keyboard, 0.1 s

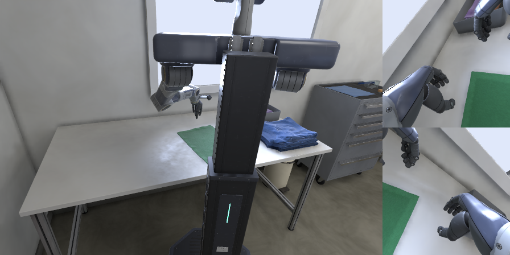R 276 604 1359, 1 100 -3, -25 3 97, 44, tips 15 17 124, 21 76 125, 4 76 125, -12 76 122, -27 78 109. L 72 602 1362, -1 100 -2, -29 -2 -96, 44, tips 15 -17 124, 21 -76 125, 4 -76 125, -13 -76 122, -27 -79 109. Base. Camera 1491, 2 46 89, 100 -4 0

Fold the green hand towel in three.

R> a1 L> a1 B 0 -3 0.4
